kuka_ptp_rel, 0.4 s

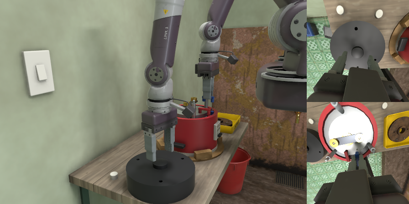R joints -34 13 34 110 -1 24 35, 320 -13 204, 0 -1 -100, 0 -100 1, 10. L joints 16 25 48 98 2 10 -32, 361 275 99, 1 0 -100, -24 -97 0, 64. Torso joints 820. Base. Camera 59 804 402, 50 -83 -25, -86 -51 -3

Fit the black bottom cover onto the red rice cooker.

R: PTP_REL {A1 0.04, A2 3.68, A3 -0.09, A4 -0.01, A5 -0.14, A6 -3.58, A7 0.11}
R: GRIP(0.0)
L: PTP_REL {A1 -0.28, A2 2.66, A3 2.71, A4 -3.71, A5 -2.88, A6 -1.67, A7 2.10}
SET_torso({t1 -1.6})
